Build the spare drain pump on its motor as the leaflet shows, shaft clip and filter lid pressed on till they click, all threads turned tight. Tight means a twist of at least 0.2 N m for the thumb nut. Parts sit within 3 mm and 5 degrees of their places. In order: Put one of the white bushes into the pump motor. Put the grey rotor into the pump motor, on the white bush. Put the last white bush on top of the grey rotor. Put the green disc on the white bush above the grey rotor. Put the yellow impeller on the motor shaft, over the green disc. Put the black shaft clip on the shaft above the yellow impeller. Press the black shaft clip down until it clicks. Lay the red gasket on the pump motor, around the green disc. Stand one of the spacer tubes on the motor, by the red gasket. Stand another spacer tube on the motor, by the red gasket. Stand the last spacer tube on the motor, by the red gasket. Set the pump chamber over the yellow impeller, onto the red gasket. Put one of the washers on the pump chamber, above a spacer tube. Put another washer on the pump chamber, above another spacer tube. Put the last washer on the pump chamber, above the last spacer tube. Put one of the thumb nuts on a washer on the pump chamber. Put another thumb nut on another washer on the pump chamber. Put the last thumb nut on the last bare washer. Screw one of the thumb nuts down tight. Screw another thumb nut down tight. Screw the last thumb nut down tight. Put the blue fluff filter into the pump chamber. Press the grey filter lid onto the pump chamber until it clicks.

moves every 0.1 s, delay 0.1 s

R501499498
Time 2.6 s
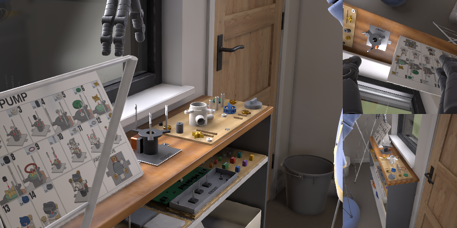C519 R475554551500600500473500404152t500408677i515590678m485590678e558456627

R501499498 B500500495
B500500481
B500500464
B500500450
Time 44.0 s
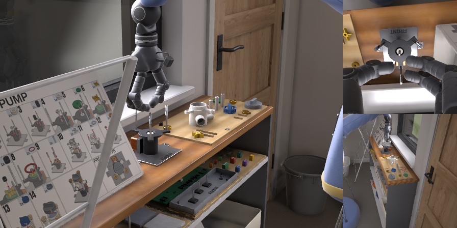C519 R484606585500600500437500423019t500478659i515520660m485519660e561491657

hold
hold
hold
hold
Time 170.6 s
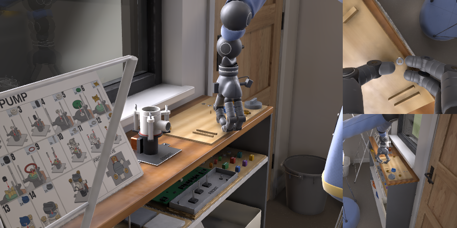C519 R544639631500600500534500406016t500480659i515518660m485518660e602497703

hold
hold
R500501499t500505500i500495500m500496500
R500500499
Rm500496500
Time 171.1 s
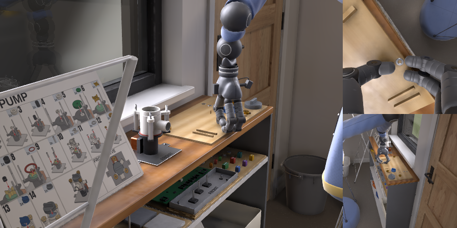C519 R544639631500600500534500406015t500481658i515518660m485518660e602497703

R501500499t500503500i500495500m500496500
Rt500498500i500500501m500496500
Rm500496500
Rm500496501
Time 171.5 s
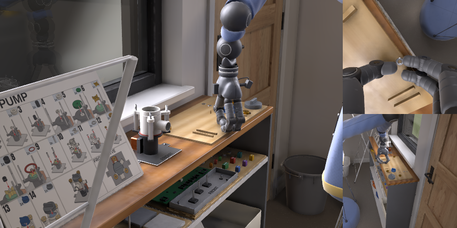C519 R544639631500600500534500406007t500484658i515514660m485513660e602497703

Ri500501500m500496501
Ri500499500m500499500
Rt500503499i500498499
R500499500t500504499i500497499m500499499
R500496499e502496499
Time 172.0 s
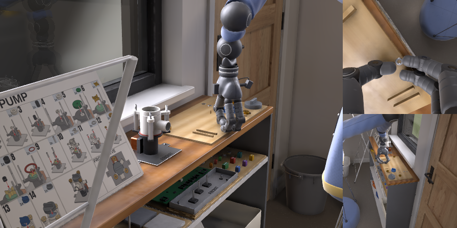C519 R544639630500600500534500406007t500482658i515513660m485510660e602497703

R500494499i500497499m500498499
R501491498t500503499i500496498
R501490498
R500489499
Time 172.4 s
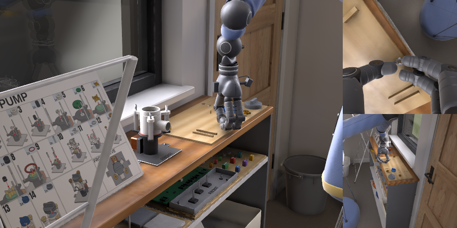C519 R544637631500600500534500406005t500484658i515514661m485509659e603495702

R500489499
R500491499
R500494499
hold
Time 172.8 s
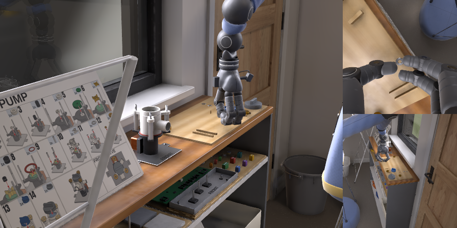C519 R544633631500600500534500406005t500484658i515514661m485508659e605493702

R500499498
hold
hold
hold
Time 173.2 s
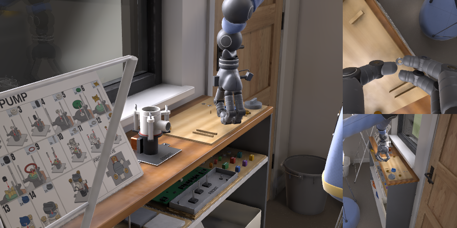C519 R544633631500600500534500406005t500484658i515514661m485508659e605493702

R499489497
R496478495
R488470487e500482487
R480468478500498500500e490479479
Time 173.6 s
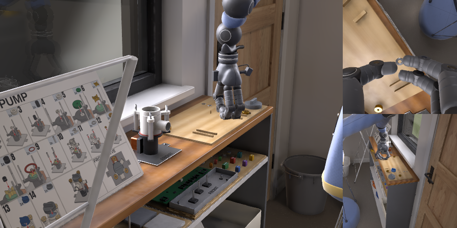C519 R543627629500600500534500406005t500484658i515514661m485508659e606490701

R472471469500488500500e480481474
R467477465500479500500e473485471
R462479461500476500500e467487466
R458478456500477500500e464488461
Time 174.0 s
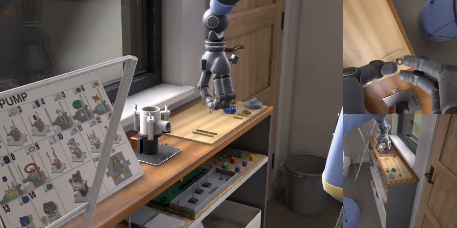C519 R530616616500600500553500415005t500484658i515514661m485508659e598481689

R457477454500479500500e465488458
R457477454500480500500e468489457
R457477454500480501500e470489456
R457478455500479501500e472490455
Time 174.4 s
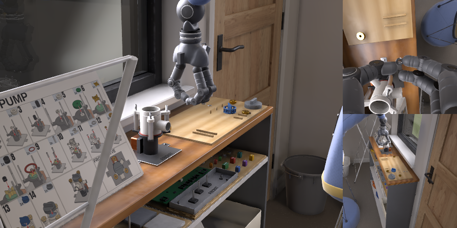C519 R512606597501600501577500436005t500484658i515514661m485508659e584475670

R459479457499477501500e476491455
R463481461499475501500
R471487469500480501500
R477493475500488501500
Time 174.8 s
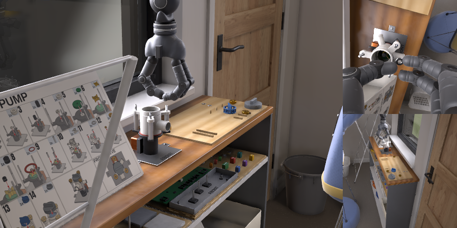C519 R495598579501600500594500466005t500484658i515514661m485508659e573470649

R480502479500495501500
R482510481
R489516487
R495518493
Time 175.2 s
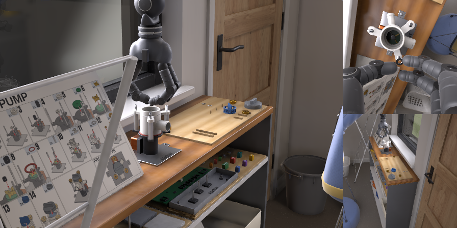C519 R487600571500600500596500473005t500484658i515514661m485508659e566472639

R499511498
R501503499
hold
hold
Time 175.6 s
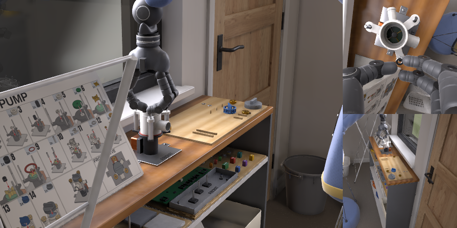C519 R486604570500600500596500473005t500484658i515514661m485508659e563475638

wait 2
R501500499
R501502499e499500499
R501504498
R501505498
